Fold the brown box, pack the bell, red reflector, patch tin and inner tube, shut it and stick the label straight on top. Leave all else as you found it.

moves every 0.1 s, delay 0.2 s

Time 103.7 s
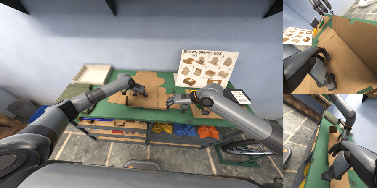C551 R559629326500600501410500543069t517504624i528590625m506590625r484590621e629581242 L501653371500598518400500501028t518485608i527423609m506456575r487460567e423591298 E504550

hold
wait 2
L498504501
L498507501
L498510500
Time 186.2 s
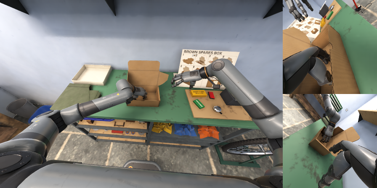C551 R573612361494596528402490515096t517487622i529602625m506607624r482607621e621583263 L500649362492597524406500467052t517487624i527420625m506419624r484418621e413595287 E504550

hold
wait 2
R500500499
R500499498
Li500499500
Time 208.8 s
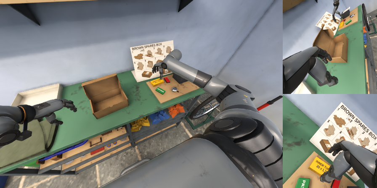C550 R538624408500600500452500588077t517500624i528593625m506593624r483593621e599579310 L412608304496599511460509409059t516491624i527416625m506415624r484416621e383559190 E476550

R500515499
hold
R499500500500500500500
hold
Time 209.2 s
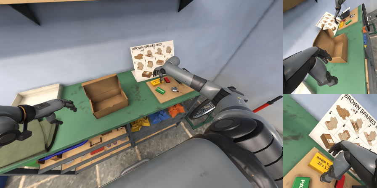C550 R539634409500600500453500588077t517500624i528593625m506593624r483593621e597583310 L412608304496599511460509409059t516491624i527416625m506415624r484416621e383559190 E476550

R500501500
R499510499
R498520498
R498523499
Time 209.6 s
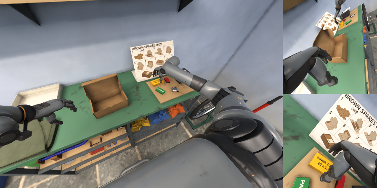C550 R539634409500600500453500588077t517500624i528593625m506593624r483593621e596583310 L412608304496599511460509409059t516491624i527416625m506415624r484416621e383559190 E476550

R498521499
R498517499
R499512500
R500506500
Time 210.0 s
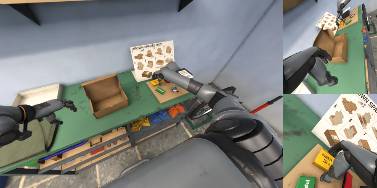C550 R538644409500600500453500588077t517500624i528593625m506593624r483593621e594587310 L412608304496599511460509409059t516491624i527416625m506415624r484416621e383559190 E476550

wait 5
R500499500
hold
hold
hold
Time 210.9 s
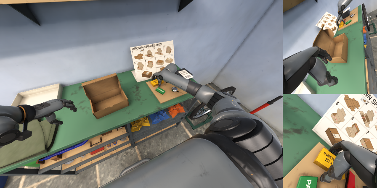C550 R538646409500600500453500588077t517500624i528593625m506593624r483593621e594588309 L412608304496599511460509409059t516491624i527416625m506415624r484416621e383559190 E476550

Rt500504500i499494500m500495500r500495500
hold
Rt500504500i499494500m500495500r500495500
Rt500504500i499494500m500495500r500495500
Rt500504500i499495500m500495500r500495500
Rt500504500i499495500m500495500r500495500
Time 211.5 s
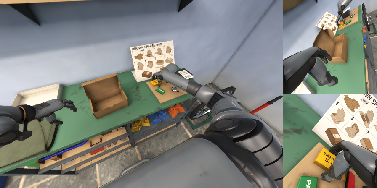C550 R538646409500600500453500588067t517504624i527587625m506588624r484588621e594588309 L412608304496599511460509409059t516491624i527416625m506415624r484416621e383559190 E476550

Rt500504500i499495500m500495500r500495500
Rt500504500i500500501m500495500r500495500
Rt500504500i500501500m500495500r500495500
Rt500504500i500502500m500495500r500495500
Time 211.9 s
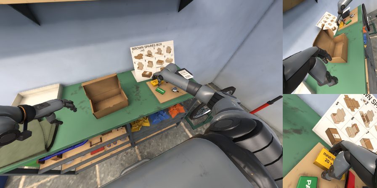C550 R538646409500600500453500588058t517508624i527581625m506582624r484582621e594588309 L412608304496599511460509409059t516491624i527416625m506415624r484416621e383559190 E476550

Ri500498500m500499500r500499500
Rt501513499i499493499m500498499r500498500
Rt501522497i499488498m500495498r500497499
Rt501524496i499489498m500493498
